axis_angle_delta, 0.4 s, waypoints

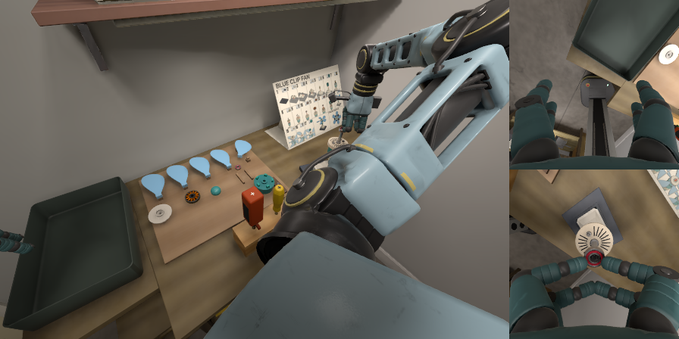R 75 -712 1022, -3 -1 -100, 24 -97 0, 15, tips 19 -15 108, 19 16 109, -19 6 108, -19 -4 108. L 509 47 1079, 0 0 -100, 0 -100 0, 112, tips 19 66 131, 19 -66 131, -19 -66 131, -19 66 131. Base. Head -62 45. Camera 90 -73 1402, 33 -62 -71, -88 -47 0

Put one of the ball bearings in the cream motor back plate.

right position: 0.0 0.0 -1.4; rotation: 0.74 0.67 0.06 0.6; gripper: 0.0; thumb: 0.0 0.9 -0.6; index: 0.0 -1.5 -1.1; middle: 0.0 -1.2 -1.1; ring: 0.0 1.2 -1.1
left position: 0.0 -0.1 0.0
base: 0.0 0.0 0.0
